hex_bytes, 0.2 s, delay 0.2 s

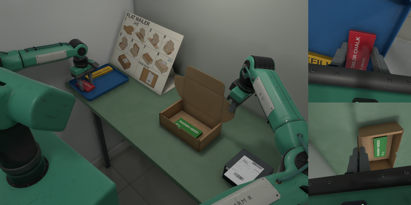R 271 663 737, -19 96 19, -72 0 -69, 2. L -362 806 1093, 1 100 -1, -66 0 -75, 50. Base. Camera 826, -2 65 76, 100 3 0

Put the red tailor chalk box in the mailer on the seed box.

800800800800800800FF88217F66DA800800800926800800800
